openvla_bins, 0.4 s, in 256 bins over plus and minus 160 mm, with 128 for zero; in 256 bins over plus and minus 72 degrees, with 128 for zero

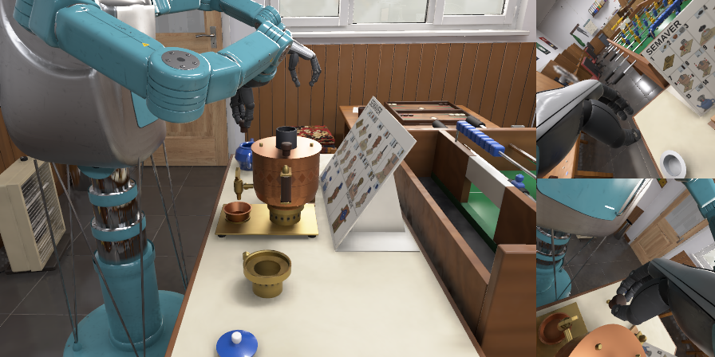R -58 -142 1011, -1 89 46, -47 -41 78, 17, tips 16 30 124, 24 62 125, 6 61 125. L 118 -310 1334, 9 92 39, -99 7 8, 28, tips 16 -25 124, 24 -68 125, 6 -68 126. Base. Camera 529, -1 -92 -40

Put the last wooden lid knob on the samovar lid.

182 106 127 128 103 116 4 127 128 128 128 128 128 128 128 128 128 128 128 128 128 128 73 128 128 128 128 128 128 128 128 128 128 128 128
